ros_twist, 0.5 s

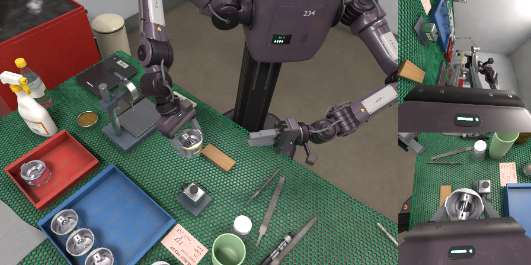R 482 -363 156, 35 41 -84, 76 -65 -1, 73. L 498 -186 185, 9 -100 0, 0 0 100, 23. Camera 983 -380 852, -61 5 -79, 6 100 1

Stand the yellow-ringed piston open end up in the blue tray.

right_twist: {linear: {x: 0.114, y: -0.120, z: -0.038}, angular: {x: -0.01, y: 0.00, z: -1.04}}
right_gripper: {position: 0.055}
left_twist: {linear: {x: 0.008, y: 0.015, z: 0.003}, angular: {x: 0.00, y: 0.00, z: 0.00}}
left_gripper: {position: 0.023}
